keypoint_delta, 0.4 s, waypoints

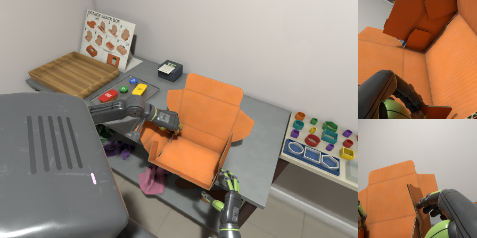R 159 647 339, -41 26 87, 59 -65 47, 90, tips 15 -6 125, 21 100 125, 4 99 125, -13 100 121, -27 96 106. L 9 647 573, 20 91 37, -97 13 22, 0, tips 16 -43 122, 21 -54 125, 5 -55 125, -11 -43 118, -27 -51 109. Base. Camera 1564, 4 70 71, 100 -6 0

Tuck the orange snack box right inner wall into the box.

R500500501503498502498504497t500500500i499500500m500500500r500500500l499503498 L506510499491506487491506492t500471483i498521489m500518488r497486507l500500500 B500500500
